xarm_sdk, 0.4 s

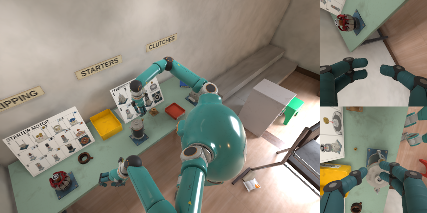R 467 -46 236, 0 0 -100, -93 37 1, 22, tips 0 -21 146, 12 19 147, -12 19 147. L 425 432 242, 54 27 -79, -76 -25 -60, 20, tips 0 19 130, 12 -18 131, -12 -18 131. Base. Camera 100 606 1087, 22 -65 -73, -95 -32 0
right.set_servo_cartesian([467.1, -46.0, 235.6, 179.7, 0.0, -112.0])
right.set_gripper_position(151)
right.move_thumb(0.0, -20.5, 145.8)
right.move_index(11.5, 18.9, 146.8)
right.move_middle(-11.5, 18.9, 146.7)
left.set_servo_cartesian([425.1, 432.1, 242.4, -142.7, 3.9, -68.5])
left.set_gripper_position(136)
left.move_thumb(0.0, 19.4, 129.7)
left.move_index(11.5, -17.9, 130.9)
left.move_middle(-11.5, -18.0, 130.8)
base.move(0.0, 0.0, 0.0)

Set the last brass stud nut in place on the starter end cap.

right.set_servo_cartesian([507.5, -67.2, 227.4, 179.8, -0.4, -95.1])
right.set_gripper_position(168)
right.move_thumb(0.0, -21.9, 145.7)
right.move_index(11.5, 20.5, 146.8)
right.move_middle(-11.5, 20.1, 147.1)
left.set_servo_cartesian([425.3, 431.7, 242.4, -142.7, 3.9, -68.5])
left.move_thumb(0.0, 19.3, 129.7)
left.move_index(11.5, -18.5, 130.8)
left.move_middle(-11.5, -17.6, 130.6)
base.move(-0.1, -0.2, 0.0)
